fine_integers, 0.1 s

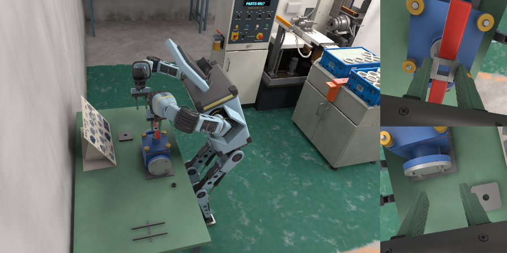R 443 -115 272, 0 41 -91, 100 -1 0, 43. L 395 88 265, 0 0 -100, -100 2 0, 31. Base. Camera 651 1382 1357, -26 -73 -63, -96 28 8
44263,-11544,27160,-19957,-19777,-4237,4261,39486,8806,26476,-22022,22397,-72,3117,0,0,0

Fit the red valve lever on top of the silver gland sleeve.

44256,-11545,27153,-19960,-19776,-4228,4261,39486,8806,25976,-22021,22398,-70,36,23,-12,0
